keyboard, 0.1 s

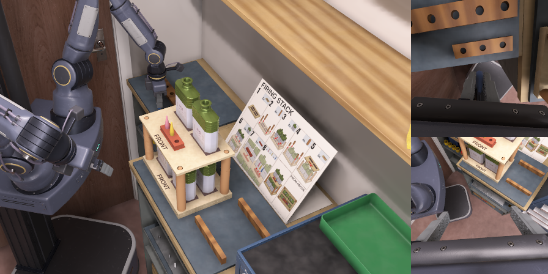R -275 860 847, 21 84 50, 93 0 -38, 110. L -161 1181 1492, 1 100 0, 24 0 -97, 13. Base. Camera 1300, 1 67 74, 100 -1 0

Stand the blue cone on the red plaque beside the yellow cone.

L> a3 r17 s16 q1 x3
